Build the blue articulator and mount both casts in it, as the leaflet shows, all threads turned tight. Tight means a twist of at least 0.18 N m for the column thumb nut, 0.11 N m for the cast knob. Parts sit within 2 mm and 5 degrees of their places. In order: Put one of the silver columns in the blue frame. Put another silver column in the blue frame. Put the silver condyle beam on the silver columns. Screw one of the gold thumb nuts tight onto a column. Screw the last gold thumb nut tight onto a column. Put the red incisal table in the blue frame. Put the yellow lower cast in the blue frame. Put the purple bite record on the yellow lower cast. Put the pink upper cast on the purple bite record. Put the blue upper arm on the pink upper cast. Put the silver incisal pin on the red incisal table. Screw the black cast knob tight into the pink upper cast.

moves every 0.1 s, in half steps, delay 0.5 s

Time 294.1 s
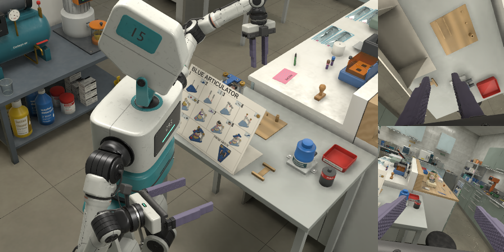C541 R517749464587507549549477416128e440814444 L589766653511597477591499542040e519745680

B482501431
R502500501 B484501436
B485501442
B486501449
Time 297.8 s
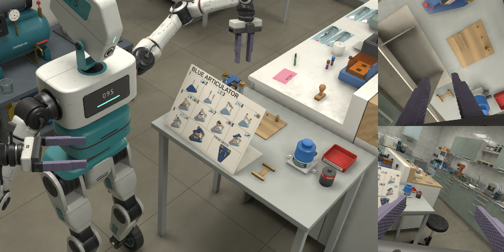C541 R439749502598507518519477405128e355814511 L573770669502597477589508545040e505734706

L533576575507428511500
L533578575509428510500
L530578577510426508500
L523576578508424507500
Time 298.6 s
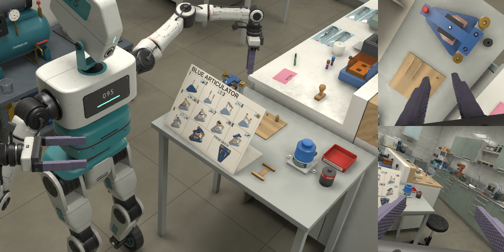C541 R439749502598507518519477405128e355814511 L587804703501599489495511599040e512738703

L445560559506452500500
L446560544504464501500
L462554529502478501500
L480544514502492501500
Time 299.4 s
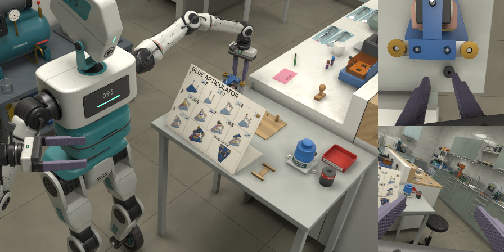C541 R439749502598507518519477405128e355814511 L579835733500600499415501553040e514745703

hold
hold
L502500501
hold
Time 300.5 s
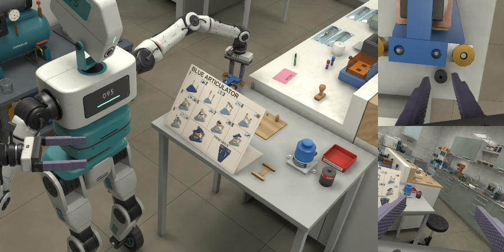C541 R439749502598507518519477405128e355814511 L577841735500600500413500550040e514746703

hold
hold
hold
L500500500500500500460
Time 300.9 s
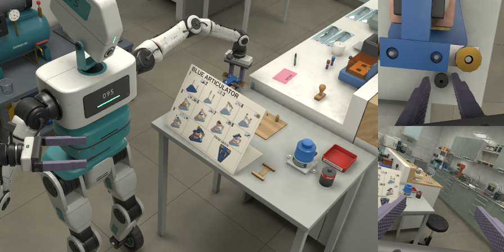C541 R439749502598507518519477405128e355814511 L577847735500600500413500550040e516750702

hold
hold
hold
hold
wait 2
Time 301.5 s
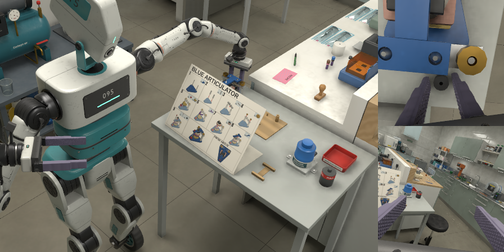C541 R439749502598507518519477405128e355814511 L577849735500600500413500550040e517751701

hold
L500476500
L500450500
L499424502
L498410499
L494400498499494502500
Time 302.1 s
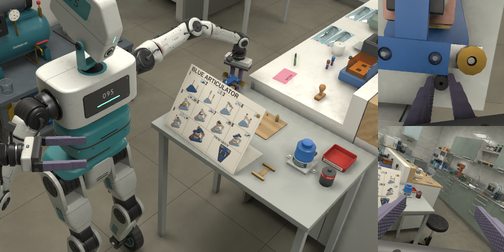C541 R439749502598507518519477405128e355814511 L577849735500600500413500550026e517751701

L489398496499484502500
L476404491498466499500
L462418487498448499500e455426501
L453448483498436499500
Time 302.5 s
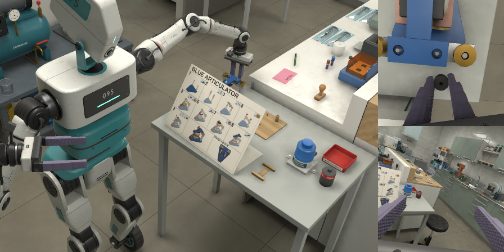C541 R439749502598507518519477405128e355814511 L577839735500600500413500550026e514746703

L451478483500428500500
L454494479497426501500
L459498477497426501500
L470500472500426500500
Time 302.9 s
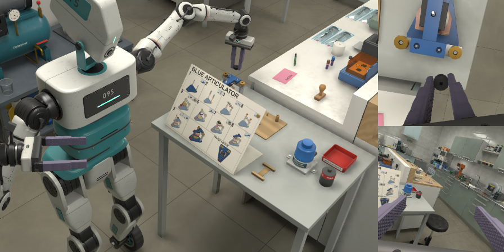C541 R439749502598507518519477405128e355814511 L575818734500600500407500538026e507734705

L479502465500426500500
L489500458498426499500e493474485
L499500455498426499500e495484490
L504502453499426502500e502488488
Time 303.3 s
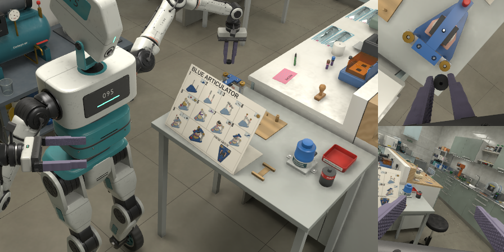C541 R439749502598507518519477405128e355814511 L564810730500600500401500486026e497721704

L512504449500426500500e514482479
L514512450500430500500
L512522455498438499500
L509532469498458499500
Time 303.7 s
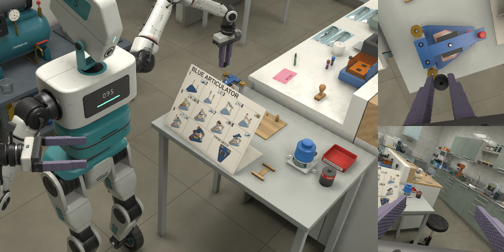C541 R439749502598507518519477405128e355814511 L559810724500600500419500441026e494713700

L506534483500476500500
L503522492500490500500
hold
hold
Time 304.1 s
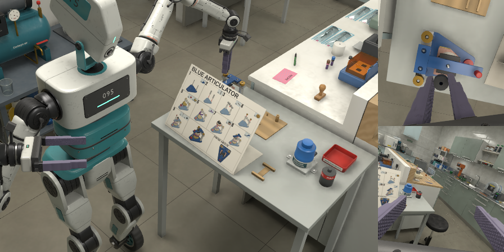C541 R439749502598507518519477405128e355814511 L561811712500600501468500405026e496709696

hold
hold
L501506503
L501512504501500498500
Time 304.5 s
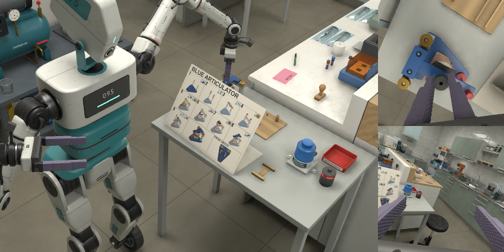C541 R439749502598507518519477405128e355814511 L562818707500600500490500401026e501710694

L499514504
L499512502
L500510500
L500514500
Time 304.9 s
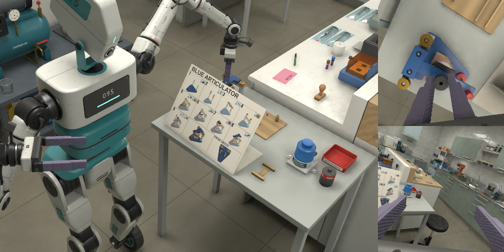C541 R439749502598507518519477405128e355814511 L562818707500600500490500401026e500710694

hold
hold
hold
L500508500
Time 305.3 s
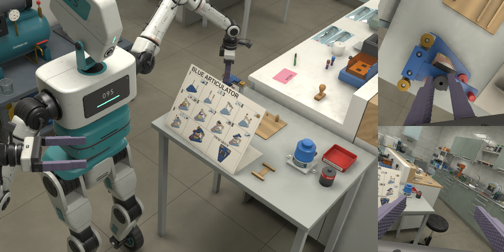C541 R439749502598507518519477405128e355814511 L562820708501600500490500401026e501711694

L500512500
hold
L500512500500506500500
L500512500499544502500
L500512500499584502500
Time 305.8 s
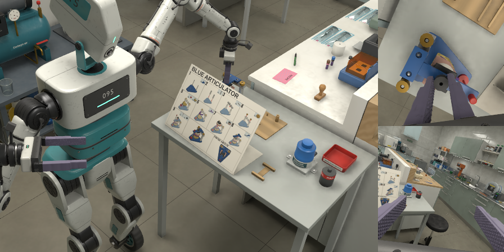C541 R439749502598507518519477405128e355814511 L562821708501600500490500401025e501711695

L500512500500602500500
L500512500502606501500
L499512502502608501500
L501512503500608500500
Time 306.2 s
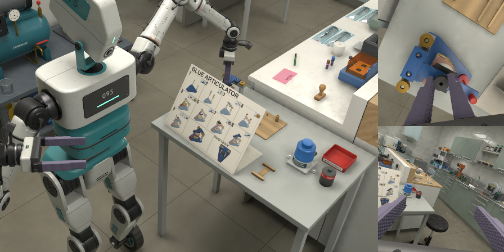C541 R439749502598507518519477405128e355814511 L562821708501600500488500401025e501712695

L501512503500606500500e491522518
L501512503502606501500
L503512503502606501500
L503512503500608500500
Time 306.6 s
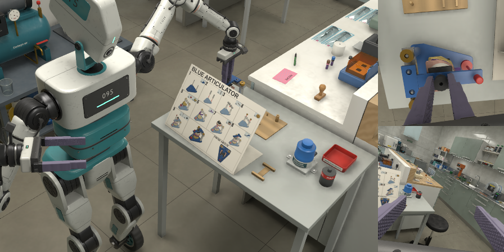C541 R438749502598507518519477405128e355814511 L562821707500600500427500431025e498716700

L503512503500608500500
L504512501503606499500
L504512501503606499500
L502512501500608500500
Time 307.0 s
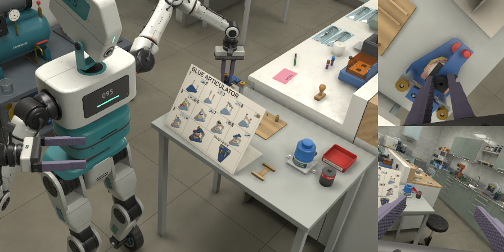C541 R438749502598507518519477405128e355814511 L562821707500600500400500504025e495721705

L504512501500608500500
L504512499502606501500
L503512499502606501500
L503512499500608500500
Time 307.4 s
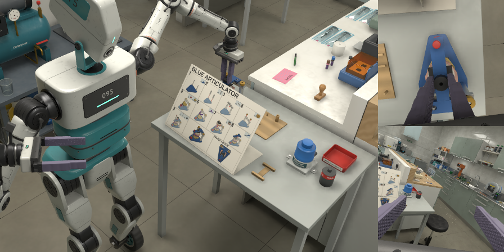C541 R438749502598507518519477405128e355814511 L562821708500600500433500574025e493726708

L503514499500608500500
L503514497500606500500
L503512497502608501500
L501514496500608500500
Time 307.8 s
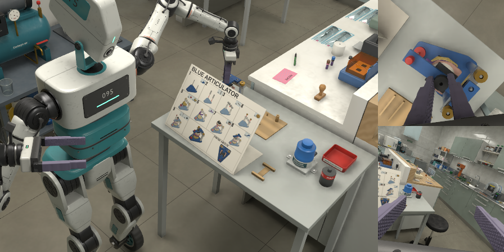C541 R438749502598507518519477405128e355814511 L562821708500600500506500600025e491730711

L501514496500608500500
L501514496500606500500
L501514496500606500500
L499514496500608500500
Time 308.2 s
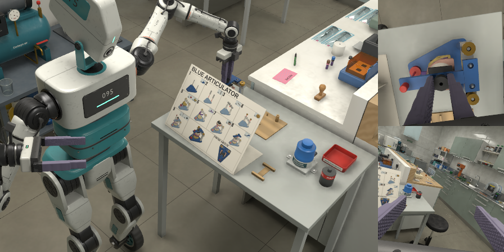C541 R438749502598507518519477405128e355814511 L562821708500600500575500566025e490734712

L499514496500608500500
L499514497500608500500
L499514497499608502500
L499514497501600503500
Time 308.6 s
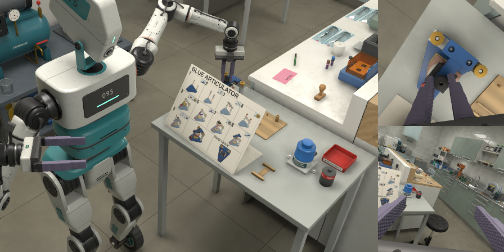C541 R438749502598507518519477405128e355814511 L562821708501600500600500492025e489737713

L499514497500562500500
L496512499500524500500
L496510499
L498506499
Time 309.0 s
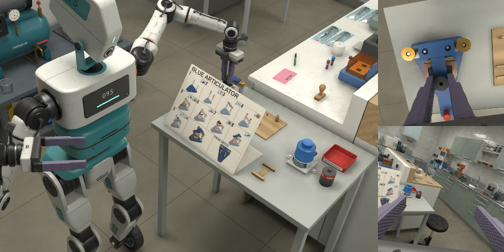C541 R438749502598507518519477405128e355814511 L563822708501600500564500423025e489739714

hold
hold
hold
L498506499499500502510
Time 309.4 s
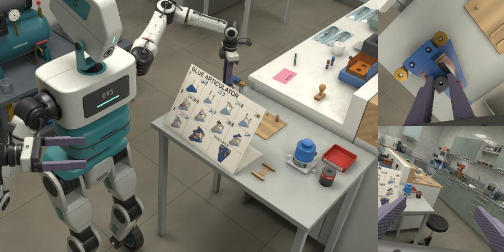C541 R439749502598507518519477405128e355814511 L563822708501600500522500402025e489741715

L498506499499500502509
hold
hold
L500500500500476500500
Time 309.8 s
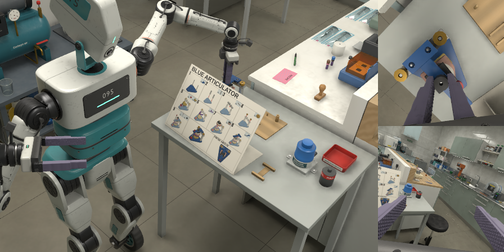C541 R439749502598507518519477405128e355814511 L563822708501600501521500402025e489741715

L500498500500436500500
L499498502500408500500
L499500502500400500500
L500500500499398497500
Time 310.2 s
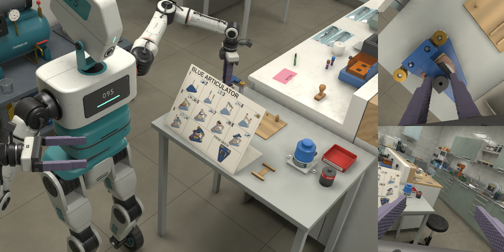C541 R439749502598507518519477405128e355814511 L563822708500600500521500402035e489741715

L500500500499398497500
L500500500500398500500
L500500500499400502500
L500500500500400500500
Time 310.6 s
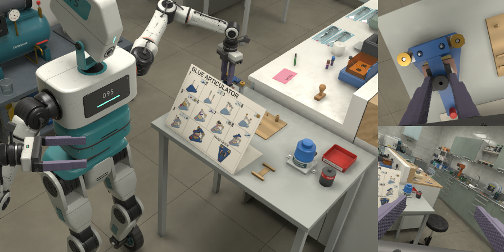C541 R439749502598507518519477405128e355814511 L562822708500600500566500425034e489739714

L500500500500398500500
L500500500498398499500
L500500500498398499500
L500500500500398500500
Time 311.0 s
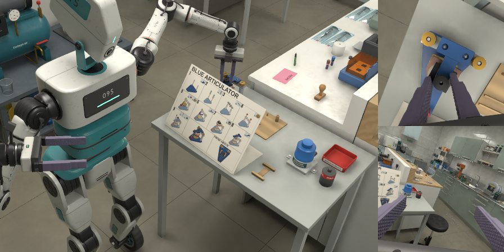C541 R439749502598507518519477405128e355814511 L562822708500600500600500492034e489736713

L500500500500400500500
L500500500500400500500
L500500500498398499500
L500500500498398499500
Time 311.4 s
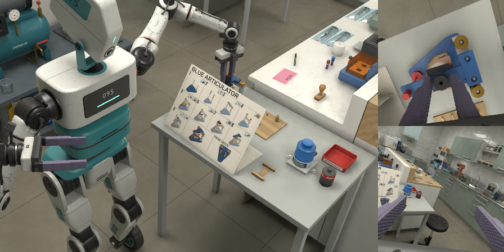C541 R439749502598507518519477405128e355814511 L562822708500600500577500563034e490734712

L500500500500398500500
L500500500500398500500
L500498500498400499500
L500498500498400499500
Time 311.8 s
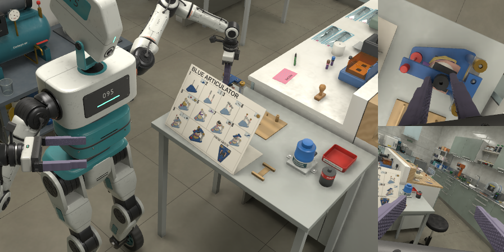C541 R439749502598507518519477405128e355814511 L562822708500600500512500599034e491730711

L500500500500398500500
L500502500500398500500
L501500498498400499500
L500498500498422499500
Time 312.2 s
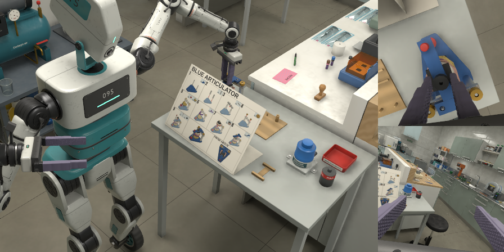C541 R439749502598507518519477405128e355814511 L562822708500600500439500579034e493726708

L500500500500462500500
L500500500
hold
hold
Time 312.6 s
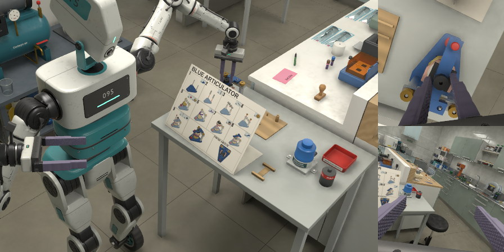C541 R439749502598507518519477405128e355814511 L562822708500600500401500515034e494722706

L500498500
L498498499
L498498499
hold
hold
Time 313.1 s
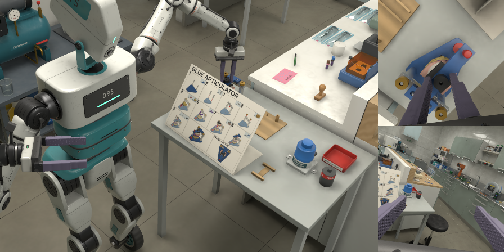C541 R439749502598507518519477405128e355814511 L562822708500600500401500489034e495720704

L500500500500500500466
hold
hold
hold
hold
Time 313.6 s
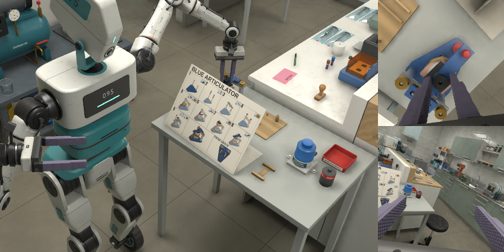C541 R439749502598507518519477405128e355814511 L562821708500600500401500489034e495720704

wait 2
L500506500
L500510500
hold
L500510500500506500500
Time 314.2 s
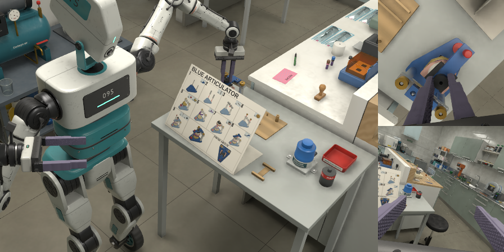C541 R439749502598507518519477405128e355814511 L562821707500600500401500489026e495720704

L500510500500542500500
L500510500500582500500
L500510500500600500500
L500510500500602500500
L500510500500602500500
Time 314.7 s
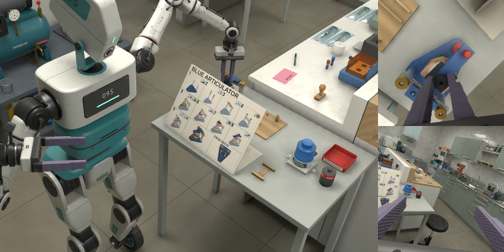C541 R439749502598507518519477405128e355814511 L562821707500600500401500489026e495720704

L500510500500604500500
L500510500499604502500
L500510500501604503500
L500510500500604500500
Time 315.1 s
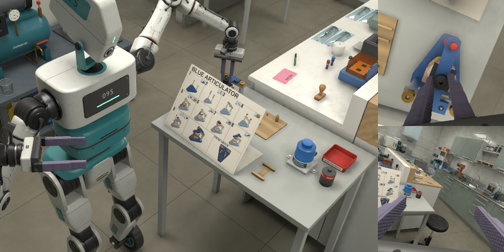C541 R439749502598507518519477405128e355814511 L562821708501600500407500538026e493723707

L500510500500602500500
L501510498502602501500
L500510500502604501500
L500510500502604501500
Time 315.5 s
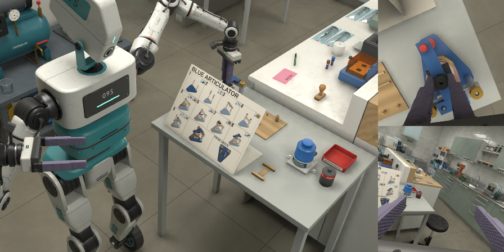C541 R439749502598507518519477405128e355814511 L562821708501600500460500591025e492728710

L500510500502604501500
L501510498502604501500
L501510498500604500500
L501510498500602500500
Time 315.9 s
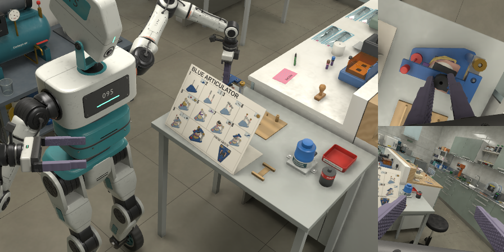C541 R439749502598507518519477405128e355814511 L562821708501600500534500594025e490732712

L501510498502602501500
L500510500502604501500
L500510500500604500500
L498510499500604500500
